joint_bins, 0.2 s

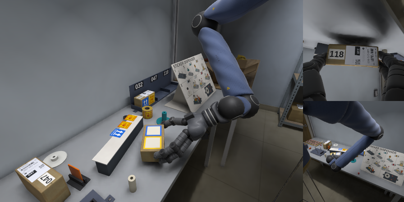R joints 61 32 -143 119 83 -60 -50, 592 -107 71, 82 18 -55, -25 97 -5, 136, tips 0 -81 177, 15 77 178, -15 77 178. Torso joints 911. Base. Camera 487 318 458, 28 -85 -45, -95 -30 -3

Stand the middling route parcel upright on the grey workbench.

113 133 143 121 124 137 132 203 128 128 128 128 128 128 128 128 128 127 128 128 128
